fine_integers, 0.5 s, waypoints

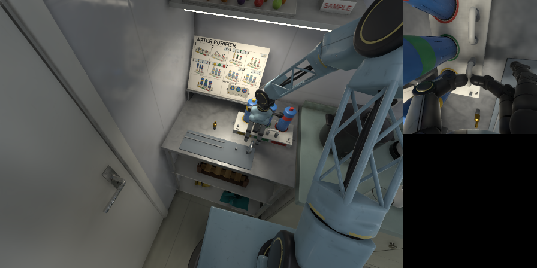R 699 95 890, 20 -3 -98, -98 8 -20, 4, tips 0 -16 159, 30 96 176, 0 11 161, -30 96 176. Base. Camera 11 222 1674, 57 15 -81, 25 -97 0
69905,9509,89017,-20289,22105,-2352,357,0,-1600,15875,3034,9578,17557,0,1087,16068,-3034,9575,17555,0,0,0

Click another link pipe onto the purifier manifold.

69902,9501,87722,-20290,22105,-2352,41,0,249,14621,3034,9613,17535,0,-1859,13813,-3034,9596,17545,-17,0,3
